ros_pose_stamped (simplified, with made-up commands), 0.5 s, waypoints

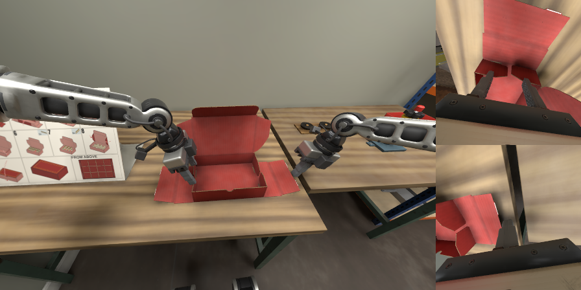R 402 -316 19, 2 31 -95, -3 -95 -31, 0. L 412 38 65, 0 -27 -96, 100 -3 1, 62. Base. Head -6 42. Camera 122 -9 428, 74 -8 -67, -11 -99 0
right_pose: {position: {x: 0.4015, y: -0.3156, z: 0.0193}, orientation: {x: -0.987, y: 0.018, z: -0.006, w: 0.159}}
right_gripper: {position: 0.0000}
left_pose: {position: {x: 0.4125, y: 0.0381, z: 0.0646}, orientation: {x: 0.712, y: 0.689, z: -0.094, w: 0.096}}
left_gripper: {position: 0.0616}
base: {forward: 0.0000, left: 0.0000, turn_left: 0.000}
head: {pan: -0.113, tilt: 0.732}

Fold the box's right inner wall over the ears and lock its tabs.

right_pose: {position: {x: 0.4024, y: -0.2963, z: 0.0273}, orientation: {x: -0.964, y: 0.019, z: -0.008, w: 0.265}}
left_pose: {position: {x: 0.4119, y: 0.0401, z: 0.0567}, orientation: {x: 0.712, y: 0.690, z: -0.093, w: 0.089}}
left_gripper: {position: 0.0623}
head: {pan: -0.112, tilt: 0.731}
